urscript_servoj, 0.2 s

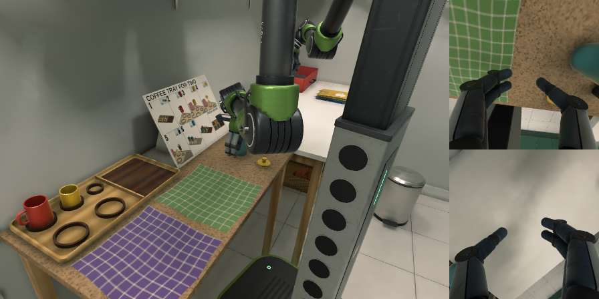R joints 54 35 67 36 -106 61, 501 -679 250, 19 -22 -96, -38 -92 14, 56, tips 0 -37 145, 12 36 147, -12 36 147. L joints -38 -19 108 25 -57 136, 307 -1 93, 3 2 -100, 27 -96 -1, 40, tips 0 29 145, 12 -28 147, -12 -28 147. Torso joints 785. Base. Camera -248 739 592, 56 -68 -47, -76 -65 5
servoj([0.9339, 0.6077, 1.1699, 0.6252, -1.8455, 1.0662]) # right
rq_move(142) # right
set_thumb([0.000, -0.037, 0.145]) # right
set_index([0.012, 0.036, 0.147]) # right
set_middle([-0.012, 0.036, 0.147]) # right
servoj([-0.6660, -0.3349, 1.8910, 0.4302, -0.9994, 2.3704]) # left
rq_move(175) # left
set_thumb([0.000, 0.029, 0.145]) # left
set_index([0.012, -0.028, 0.147]) # left
set_middle([-0.012, -0.028, 0.147]) # left
set_torso([0.785])
set_base([0.000, 0.000, 0.0000])

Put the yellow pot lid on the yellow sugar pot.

set_thumb([0.000, -0.038, 0.145]) # right
set_index([0.012, 0.035, 0.147]) # right
set_middle([-0.012, 0.035, 0.147]) # right
servoj([-0.8678, -0.2580, 1.8134, 0.3855, -0.9594, 2.4881]) # left
set_thumb([0.000, 0.029, 0.146]) # left
set_base([0.000, 0.000, -0.0002])
